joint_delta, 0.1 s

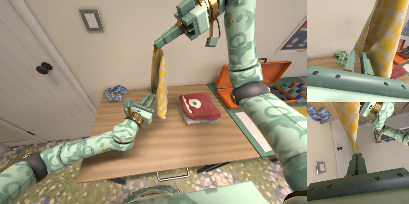R joints 77 23 -22 98 139 -118 -160, 485 -75 1240, 2 84 -53, -100 2 0, 2. L joints 48 26 -77 120 -17 -62 -88, 489 -43 1003, 84 -54 -3, -54 -84 -1, 16. Torso joints 315. Base. Head -8 48. Camera 153 -11 1349, 66 -9 -74, -14 -99 0

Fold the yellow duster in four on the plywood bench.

R500500500500501500500498 L502498500496501501500500
